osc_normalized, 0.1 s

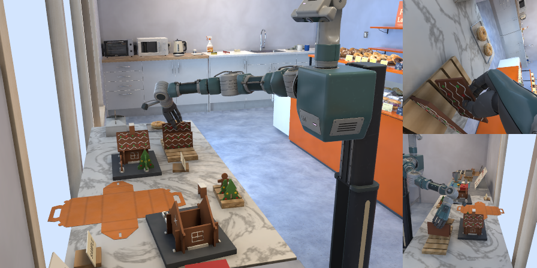R 453 -689 118, -42 9 -90, 5 -99 -13, 1, tips 16 39 124, 22 56 125, 4 54 125, -13 51 121, -27 52 109. Base. Camera 691 1115 630, -19 -94 -29, -98 21 -2

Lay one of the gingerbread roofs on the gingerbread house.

[-0.001, -0.001, 0.024, 0.000, 0.000, 0.000, 1.00, 0.000, 0.000, 0.000, 0.000, 0.000, 0.000, 0.000, 0.000, 0.000, 0.000, 0.000, 0.000, 0.000, 0.000, 0.000, 0.000, 0.000, 0.000]
